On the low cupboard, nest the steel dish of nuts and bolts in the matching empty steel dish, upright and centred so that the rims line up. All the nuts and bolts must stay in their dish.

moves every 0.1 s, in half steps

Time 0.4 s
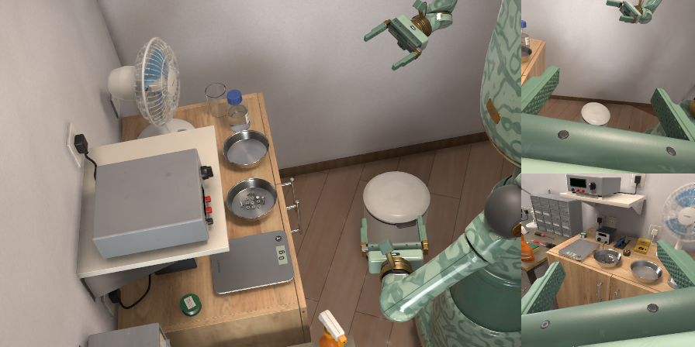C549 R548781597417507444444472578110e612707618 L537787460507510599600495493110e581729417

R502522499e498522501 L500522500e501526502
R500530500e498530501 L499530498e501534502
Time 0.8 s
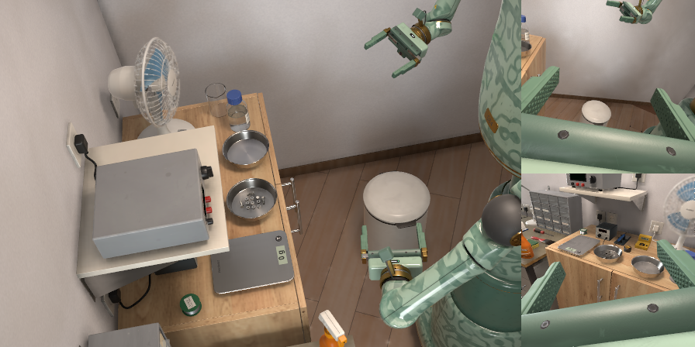C549 R548789597417507444444472578110e612714618 L537796460507510599600495493110e581736417

R500550500e499552496 L500552500e489534498
R500554500e498554494 L499554498e492536498
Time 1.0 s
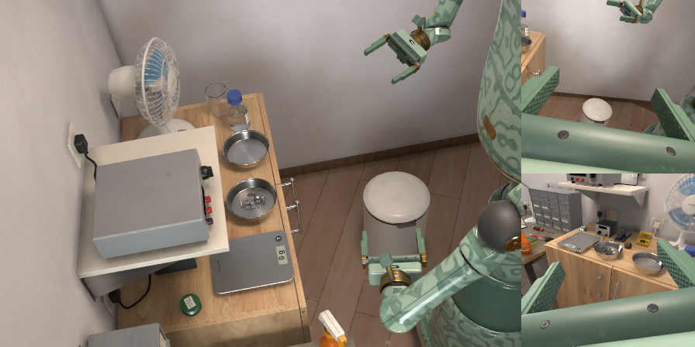C549 R548793597417507444444472578110e612720617 L537800460507510599600495493110e579740417

R500550500e499550496 L499550498e497542499
R500546500e499546498 L499548498e500544500
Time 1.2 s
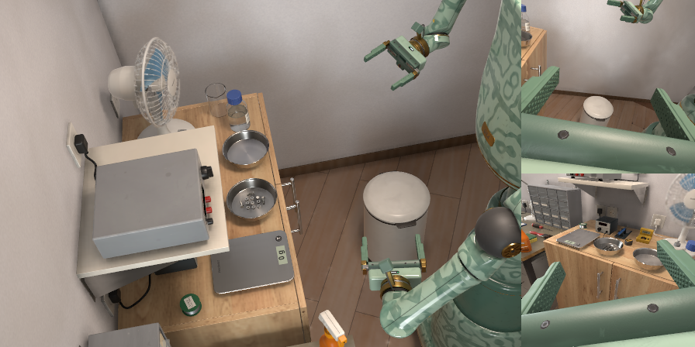C549 R548799597417507444445472578110e612726617 L537806460507510599600495494110e579744417

R503544501e498542501 L499546498e497542499
R500542500e498542501 L499544498e497542499
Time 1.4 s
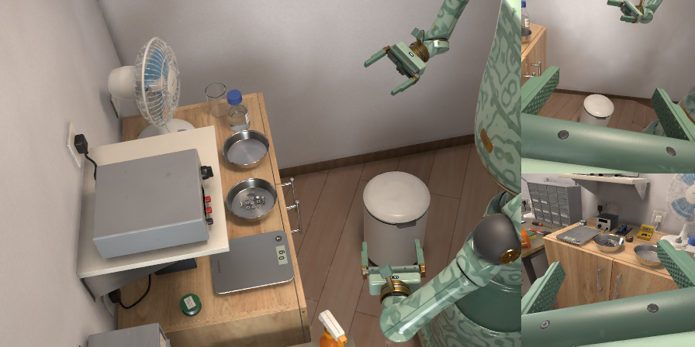C549 R548805597417507444444472578110e611731617 L537812460507510599600495494110e579749417

R500542500e498542501 L499544498e500546500
R500544500e498542501 L498546501e503548501
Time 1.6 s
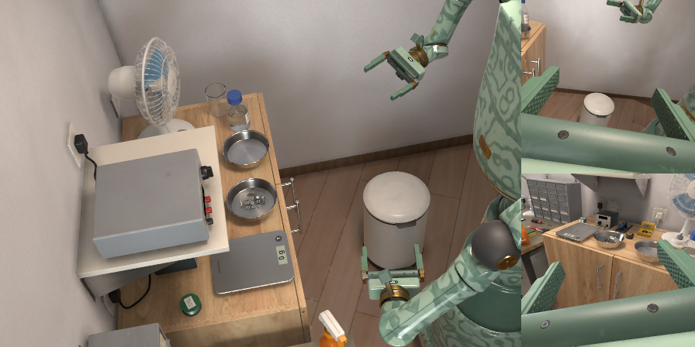C549 R548810597417507444444472578110e611735617 L537817460507510599600495493110e578754417

R502544499e497544499 L500546500e504548502
R500544500e497542499 L500544500e504548502
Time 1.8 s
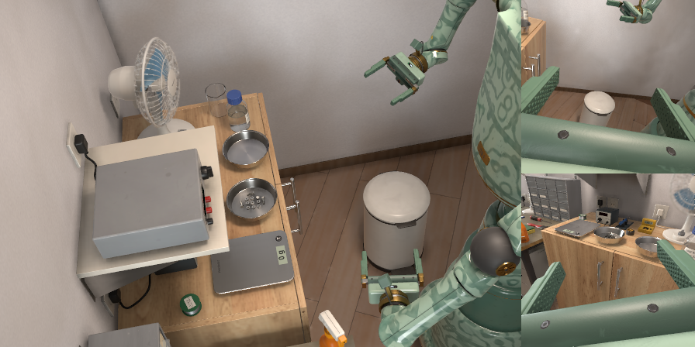C549 R548815597417507444444472578110e611740617 L537822460507510599600495493110e579760417

R500544500e499544498 L499546498e504548502
R500544500e499544498 L500546500e504550502
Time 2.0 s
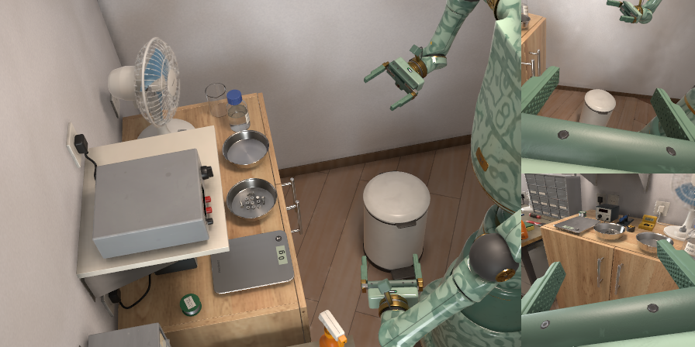C549 R548820597417507444444472578110e611745617 L537827460507510599600495493110e579765417

R502544499e497544499 L500544500e504548502
R502542499e498540501 L500542500e512556504
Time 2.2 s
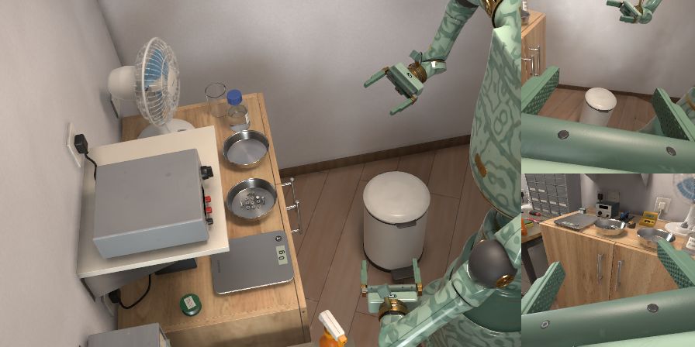C549 R548824597417507444444472578110e611750617 L537831460507510599600495493110e579771417

R500540500e498540501 L500542500e515556504
R500542500e497540499 L501544502e509552503
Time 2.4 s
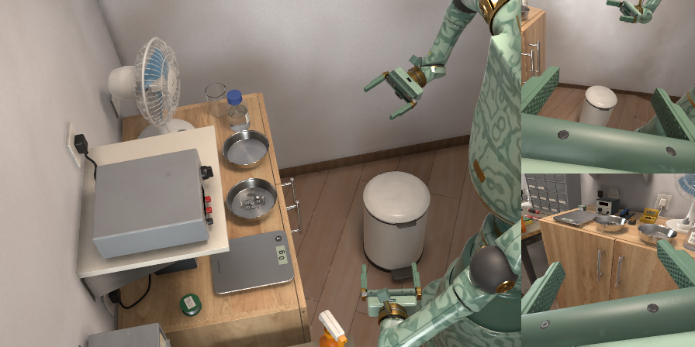C549 R548830597417507444444472578110e610755617 L537837460507510599600495493110e581777418

R500542500e497542499 L501544502e508552502
R500542500e497540499 L500542500e512554504
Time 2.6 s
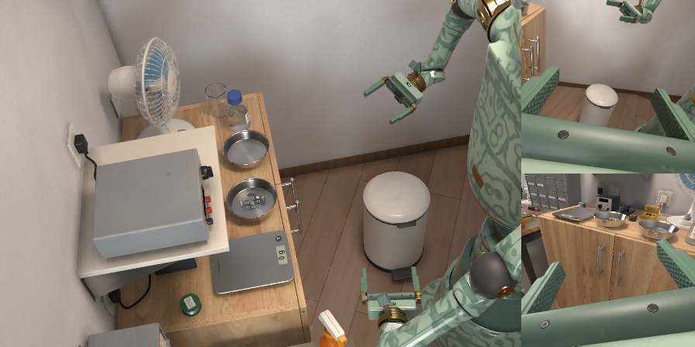C549 R548834597417507444445472578110e610759617 L537842460508510599600495493110e582783418

R502540499e496540501 L501540497e514556503
R502538499e497538502 L502538499e517556503
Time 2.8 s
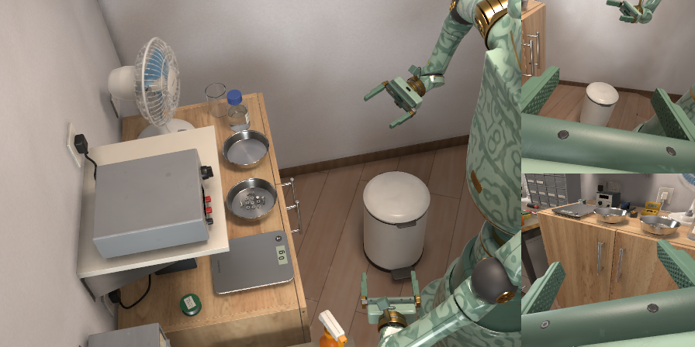C549 R548839597417507444444472578110e610764617 L537846460507510599600495493110e583789418

R500540500e497538499 L500540500e510550501
R500542500e497540499 L500540500e507548500
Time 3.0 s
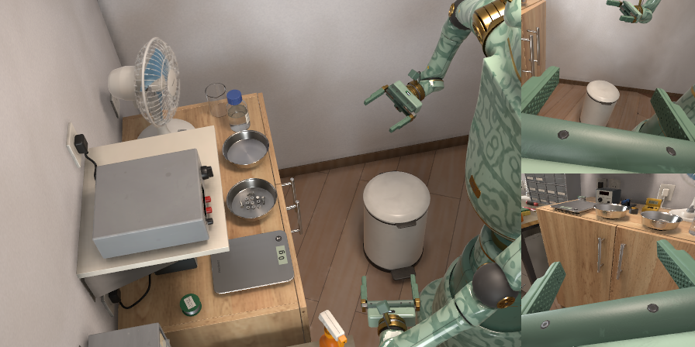C549 R548843597417507444444472578110e609768617 L537850460508510599600495493110e585795418

R500540500e496538501 L500540500e510552501
R500540500e496538501 L500540500e510552501
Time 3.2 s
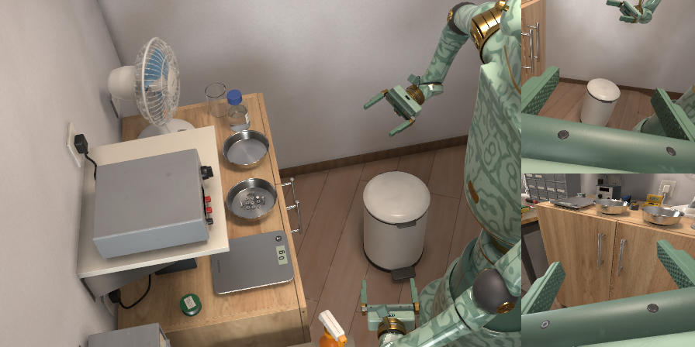C549 R548848597417508444444472578110e609773617 L537855460507510599600495493110e586801418

R502542499e496540501 L500542500e508550497
R500538500e496536501 L502538499e514552496
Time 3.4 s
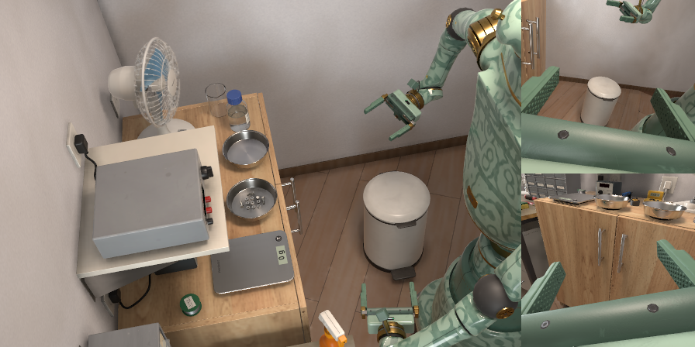C549 R548853597417508444444472578110e608777617 L537859460508510599600495493110e586806418

R500530500e494530506 L502532499e519554497
R500522500e496522508 L499522498e521548495
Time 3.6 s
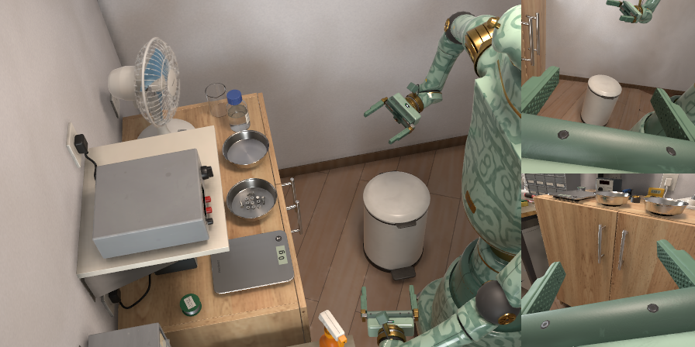C549 R548856597417508444445472578110e608781617 L537863460508510599600495493110e589812418

R500516500e496514505 L500514500e513530494
L500506500e503510493
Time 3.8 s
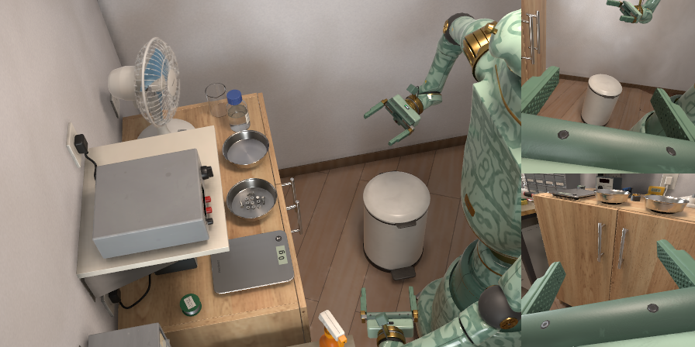C549 R548857597417508444445472578110e607782618 L537864460507510599600495493110e590816417

hold
hold
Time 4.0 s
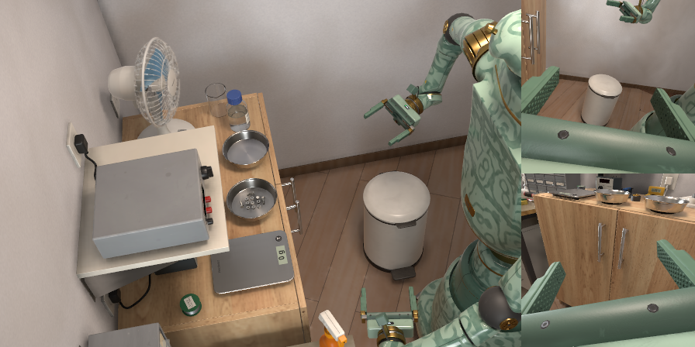C549 R548857597417507444445472578110e607782618 L537864460507510599600495493110e590816417

hold
R498500497500500500460
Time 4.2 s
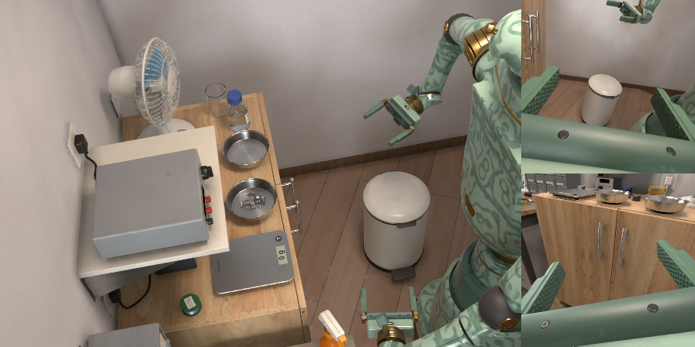C549 R548857597417507444445472578110e607782618 L537864460507509599600495493110e590816417

R483496482502502496460
R465490466504506492460
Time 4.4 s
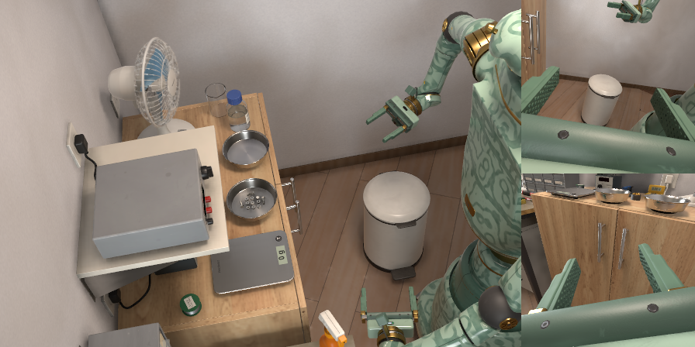C549 R545856594417510445445472579065e606781618 L537864460507509599600495493110e590816417

R445484450509508489462
R432480435510510486500
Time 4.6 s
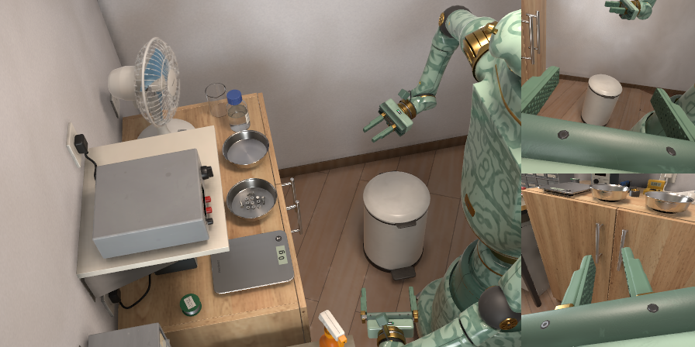C549 R538855588415515449447472580032e604777620 L537864460507509599600495493110e590816417

R428478428510512483500
R428476428510512483500
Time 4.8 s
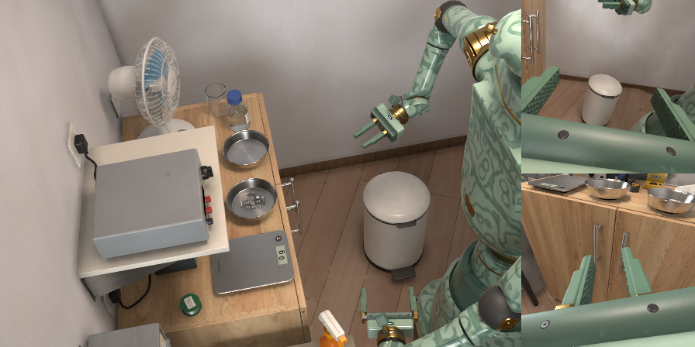C549 R532853582414521453448472581032e601774622 L537864460507509599600495493110e590816417

R428476428512510485500
R429478430512510485500
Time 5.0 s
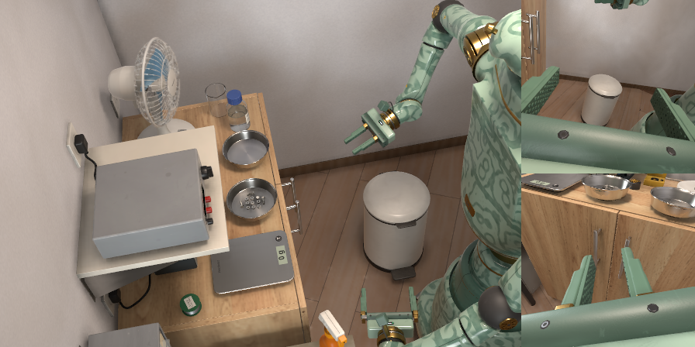C549 R522850572414529458451471582032e599773622 L537864460507509599600495493110e590816417

R429478430510512483500
R430476432510512483500
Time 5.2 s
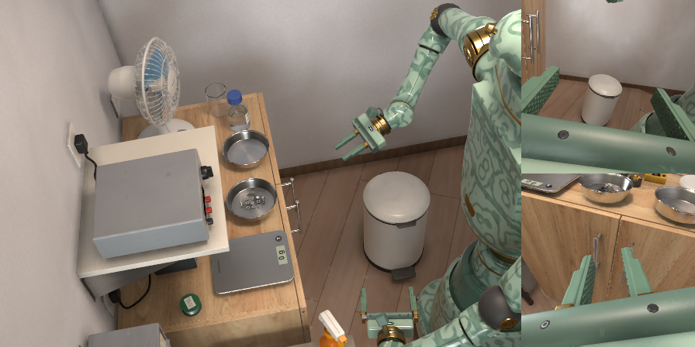C549 R514847564414536464453471583032e598775621 L537864460507509599600495493110e590816417

R431476430510510483500
R431476430512510485500
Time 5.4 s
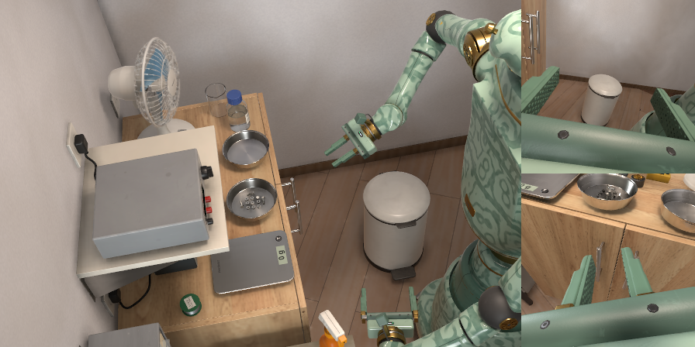C549 R506844557415542468454471584032e594779619 L537864460507510599600495493110e590816417

R433480432512510485500
R431480433512510482500
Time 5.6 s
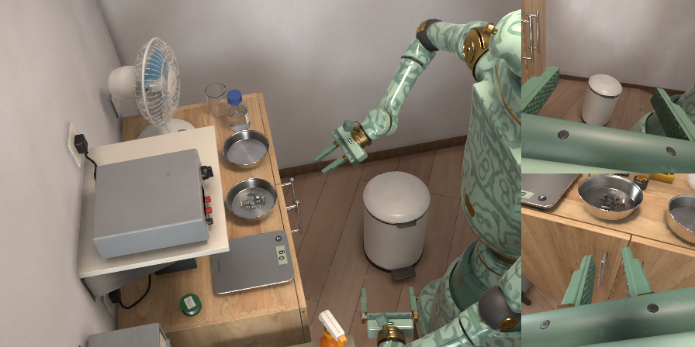C549 R500843551416546472455470584032e587783615 L537864460507510599600495493110e590816417

R430478432512510482500
R431478430510512483500
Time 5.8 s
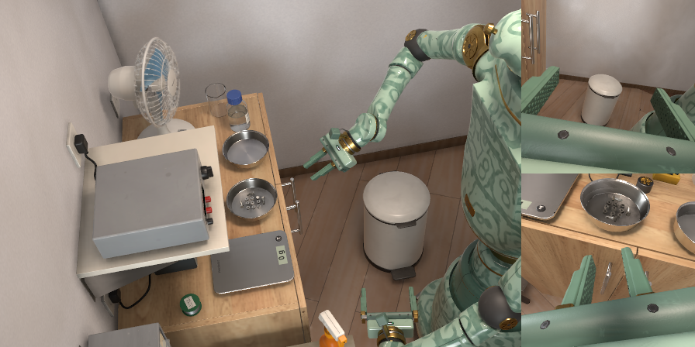C549 R490840541419554479457468585032e578786610 L537864460507510599600495493110e590816417

R431480430509512482500
R430480429509512482500
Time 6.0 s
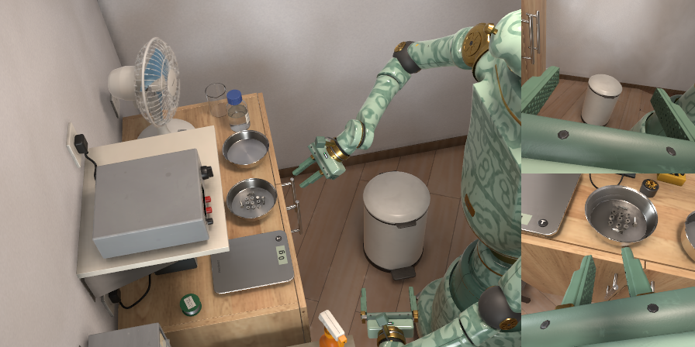C549 R482837533421560485459468585032e569790602 L537864460507510599600495493110e590816417

R428486433510512483500
R427494434510510483500
